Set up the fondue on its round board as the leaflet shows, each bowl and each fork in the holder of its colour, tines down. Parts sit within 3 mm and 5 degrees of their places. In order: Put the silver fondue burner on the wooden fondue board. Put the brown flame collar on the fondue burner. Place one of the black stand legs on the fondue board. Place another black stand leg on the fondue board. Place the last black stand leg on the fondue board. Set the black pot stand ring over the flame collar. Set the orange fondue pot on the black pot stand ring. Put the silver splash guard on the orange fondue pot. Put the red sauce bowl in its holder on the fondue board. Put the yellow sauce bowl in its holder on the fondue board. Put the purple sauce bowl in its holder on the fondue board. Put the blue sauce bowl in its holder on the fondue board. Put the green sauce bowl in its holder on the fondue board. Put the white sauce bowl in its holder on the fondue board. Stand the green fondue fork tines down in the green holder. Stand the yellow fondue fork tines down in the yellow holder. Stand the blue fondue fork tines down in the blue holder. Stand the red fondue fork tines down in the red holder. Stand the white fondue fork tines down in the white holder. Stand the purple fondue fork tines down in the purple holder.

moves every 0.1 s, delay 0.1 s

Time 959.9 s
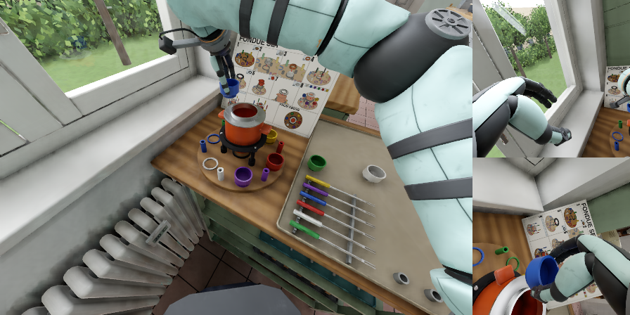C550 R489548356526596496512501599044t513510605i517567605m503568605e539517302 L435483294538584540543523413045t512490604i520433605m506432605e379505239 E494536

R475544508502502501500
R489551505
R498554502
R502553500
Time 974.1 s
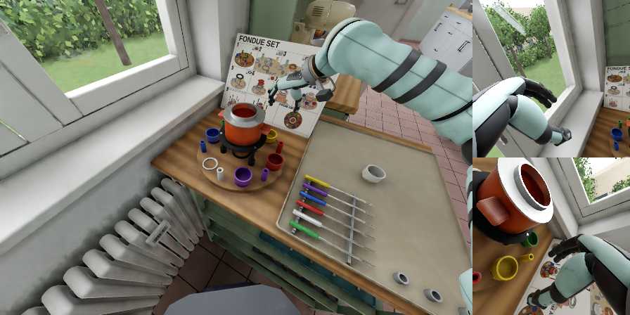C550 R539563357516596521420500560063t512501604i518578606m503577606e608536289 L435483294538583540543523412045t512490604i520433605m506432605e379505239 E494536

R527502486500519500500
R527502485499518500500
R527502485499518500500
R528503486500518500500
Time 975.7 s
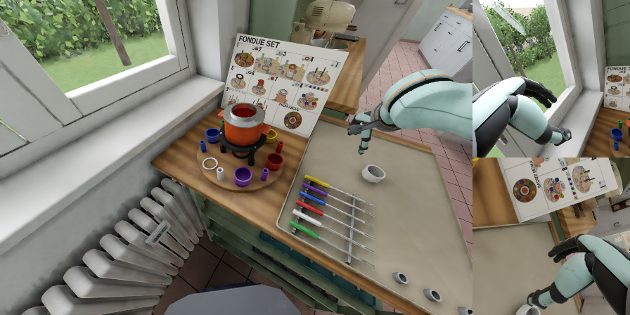C550 R589575332525597495523499597063t512501604i518578606m503577606e626526258 L435483294538584540543523412045t512490604i520433605m506432605e379505239 E494536

R528513486500519500500
R528515486500519500500
R526517486500517500500
R524518487499516499500
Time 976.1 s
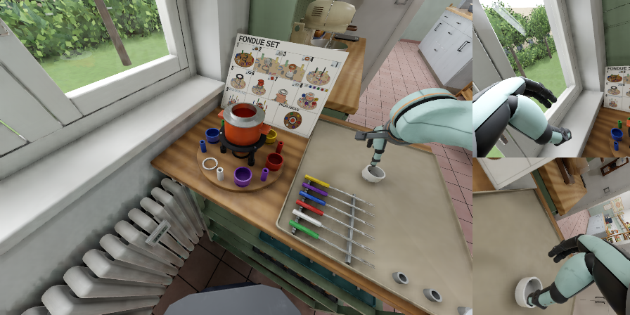C550 R601582326522597488549499587063t512501604i518578606m503577606e627525253 L435483294538584540543523412045t512490604i520433605m506432605e379505239 E494536

R517516491499511499500
R510514494500506500500
R504508497500503500500
hold
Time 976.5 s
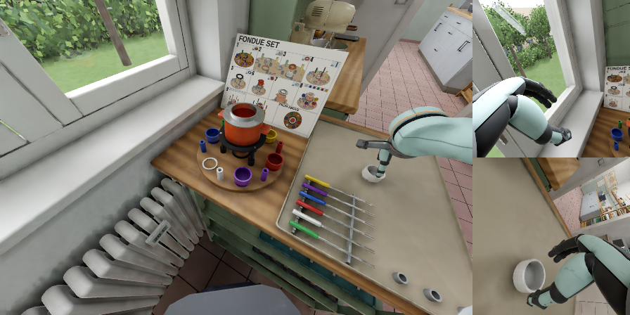C550 R608589322520597484562500579063t512501604i518578606m503577606e627526252 L435483294538584540543523412045t512490604i520433605m506432605e379505239 E494536

hold
hold
R499506499501500500500
R499513499t501503500i500499500m500497500
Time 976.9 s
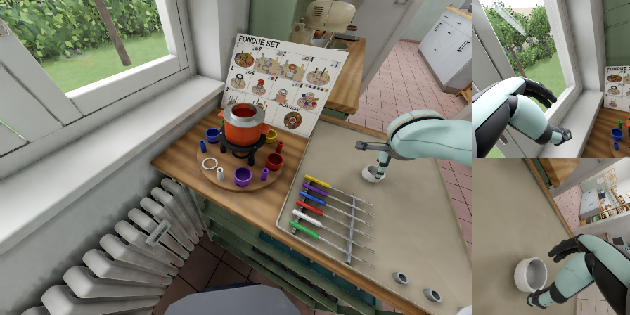C550 R608591323521597484562500578063t512501604i518578606m503577606e628527253 L435483294538584540543523412045t512490604i520433605m506432605e379505239 E494536

R499513499t501505500i500497500m500495500
R500509499
R500504499t500505500i500497500m500495500
Rt500505500i500497500m500495500
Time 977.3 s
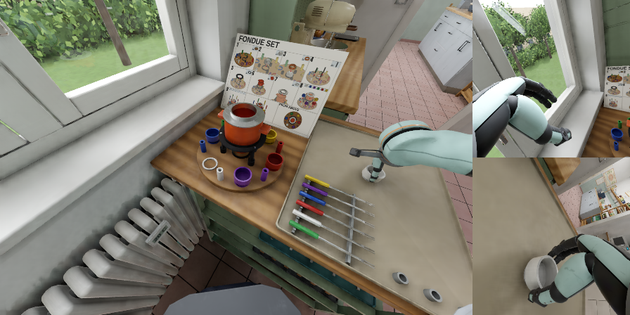C550 R608596323521597484562499578055t513506604i518575606m503572606e628528254 L435483294538584540543523412045t512490604i520433605m506432605e379505239 E494536

Rt500505500i500497500m500495500
Rt500504500i500497500m500495500
Rt500499500i500497500m500499500
Rt500499500i500497500
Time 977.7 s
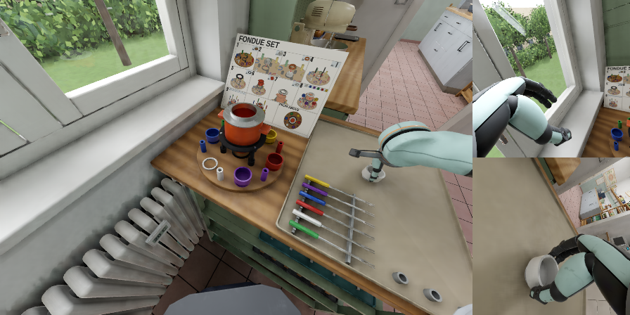C550 R608596323520597484562499578049t513508604i518570606m503569606e628528254 L435483294538584540543523412045t512490604i520433605m506432605e379505239 E494536

Ri500496500
Ri500496500
Ri500496500
R500497499t500505500i500499499m500498499
R499488498t500512499i500495499m500496499
R497478498t501519498i499491499m500494499
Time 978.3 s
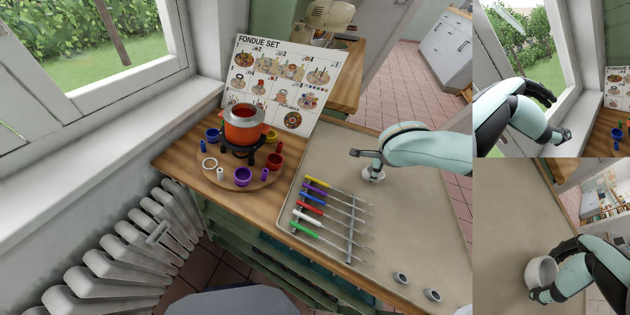C550 R608595322520597484562500578047t513508604i518568605m503568605e628528253 L435483294538584540543523412045t512490604i520433605m506432605e379505239 E494536

R489465495500498500500t501519498i499490499m500494499
R480456491500495500500t501519497i499488498m500492498
R470456488500493500500i500487498
R463461487500492500500
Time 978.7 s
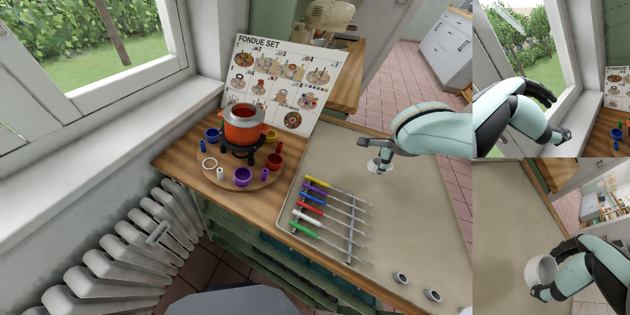C550 R601580320521597486558499581044t513511605i518568605m503567605e627524251 L435483294538584540543523412045t512490604i520433605m506432605e379505239 E494536

R458466487499491500500m501493499
R455469487499490500500
R452472488499489500500e489498530
R450475490499489500500
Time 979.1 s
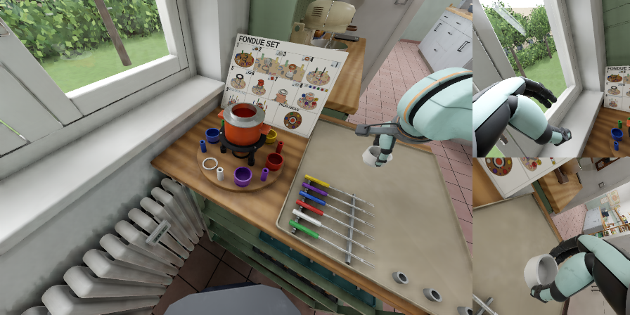C550 R583565315523597489545499589044t513511604i518568605m504567605e624523259 L435483294538584540543523412045t512490604i520433605m506432605e379505239 E494536

R448477491500488500500
R448480492500488500500
R447483494499488500500e467481538
R446484497499487500500e463475533
